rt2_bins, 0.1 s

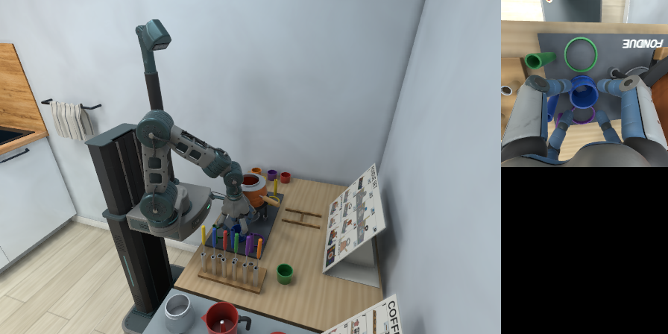R 358 -13 930, 0 13 -99, 72 68 10, 67, tips 0 -43 157, 43 0 158, 0 43 157, -43 0 157. Base. Camera 656 -794 1671, -26 83 -49, 95 30 0

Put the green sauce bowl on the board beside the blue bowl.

0 132 126 140 128 128 127 145 128 128 128 128 128 128 128 128 128 128 128 128 128 128 128
